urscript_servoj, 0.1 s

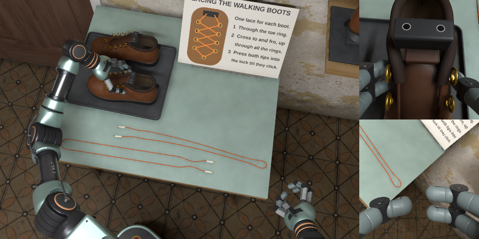R joints 41 34 118 69 -97 41, 561 -221 1018, 58 55 -60, 80 -24 56, 14, tips 0 -16 130, 12 15 131, -12 15 131. L joints 35 54 72 86 -100 26, 560 467 866, 32 -56 -77, -87 -49 0, 64, tips 0 42 145, 12 -38 146, -12 -39 146. Torso joints 525. Base. Camera 182 -99 2144, 29 22 -93, 64 -77 1
servoj([0.7086, 0.6014, 2.0619, 1.1976, -1.7005, 0.7123]) # right
rq_move(227) # right
set_thumb([0.000, -0.016, 0.130]) # right
set_index([0.012, 0.015, 0.131]) # right
set_middle([-0.012, 0.015, 0.131]) # right
servoj([0.6135, 0.9438, 1.2652, 1.4960, -1.7369, 0.4454]) # left
rq_move(125) # left
set_thumb([0.000, 0.042, 0.145]) # left
set_index([0.012, -0.038, 0.146]) # left
set_middle([-0.012, -0.039, 0.146]) # left
set_torso([0.525])
set_base([0.000, 0.000, 0.0000])

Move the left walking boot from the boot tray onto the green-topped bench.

servoj([0.7079, 0.6037, 2.0627, 1.2000, -1.6986, 0.7135]) # right
servoj([0.6095, 0.9456, 1.2691, 1.4996, -1.7355, 0.4477]) # left
rq_move(156) # left
set_thumb([0.000, 0.012, 0.138]) # left
set_index([0.012, -0.011, 0.140]) # left
set_middle([-0.012, -0.012, 0.140]) # left
set_base([0.000, 0.000, -0.0003])
